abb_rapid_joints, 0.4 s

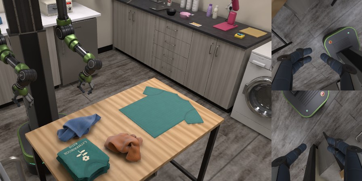R joints -19 -4 84 -22 -112 -36, 362 -162 859, 1 1 -100, 60 80 1, 52, tips 0 -35 145, 12 34 147, -12 34 147. L joints 16 -5 80 25 -106 40, 350 249 829, 0 0 -100, -56 -83 0, 21, tips 0 18 142, 12 -20 145, -12 -20 145. Torso joints 816. Base. Camera 1778 -255 1851, -70 45 -56, 51 86 5
T_ROB_R: MoveAbsJ [-19.4,-4.1,83.8,-22.3,-112.5,-36.0], vmax, fine, tool0;
T_ROB_R: g_MoveTo 52.0;
T_ROB_R: Set_thumb [0.0,-34.8,145.4];
T_ROB_R: Set_index [11.5,34.3,146.9];
T_ROB_R: Set_middle [-11.5,34.3,146.9];
T_ROB_L: MoveAbsJ [15.5,-5.5,79.9,25.4,-105.6,40.2], vmax, fine, tool0;
T_ROB_L: g_MoveTo 20.7;
T_ROB_L: Set_thumb [0.0,17.8,142.4];
T_ROB_L: Set_index [11.5,-20.0,144.6];
T_ROB_L: Set_middle [-11.5,-20.0,144.6];
Set_torso [816.2];
Set_base [0.0,0.0,0.0];

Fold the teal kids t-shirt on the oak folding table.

T_ROB_R: MoveAbsJ [-19.3,-7.9,90.3,-32.6,-106.0,-55.9], vmax, fine, tool0;
T_ROB_R: g_MoveTo 52.8;
T_ROB_R: Set_thumb [0.0,-35.2,145.5];
T_ROB_R: Set_index [11.5,34.7,147.0];
T_ROB_R: Set_middle [-11.5,34.7,147.0];
T_ROB_L: MoveAbsJ [19.6,-8.1,87.1,33.0,-102.0,56.6], vmax, fine, tool0;
T_ROB_L: g_MoveTo 36.7;
T_ROB_L: Set_thumb [0.0,27.4,145.8];
T_ROB_L: Set_index [11.5,-26.6,146.6];
T_ROB_L: Set_middle [-11.5,-26.6,146.6];
